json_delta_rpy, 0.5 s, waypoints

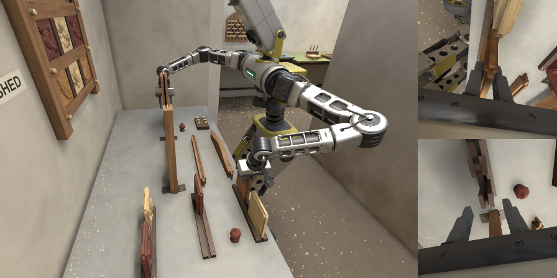R 499 -335 161, 0 0 -100, -100 0 0, 50. L 218 347 122, 0 -34 -94, 100 0 0, 18. Base. Camera 509 929 695, -19 -83 -53, -98 21 3

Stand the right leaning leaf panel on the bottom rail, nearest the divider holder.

{"right": {"position": {"x": -0.3, "y": -0.2, "z": 0.1}}, "left": {"position": {"x": 89.3, "y": -110.9, "z": 129.4}, "rotation": {"roll": 1.2, "pitch": 2.4, "yaw": -1.2}, "grip": 0.00}, "base": {"forward": -0.1, "left": 0.0, "turn_left": 0.0}}
